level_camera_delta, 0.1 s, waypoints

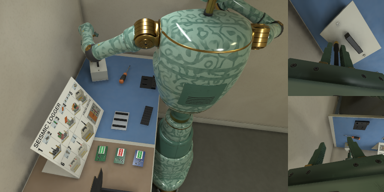R 383 649 1164, -47 85 22, 2 26 -97, 58. L -318 908 1130, 0 100 0, 74 0 -67, 21. Base. Camera 1040, 4 75 66, 100 -5 0

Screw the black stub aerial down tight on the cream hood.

R500500499 L501499500500501500495 B500500500
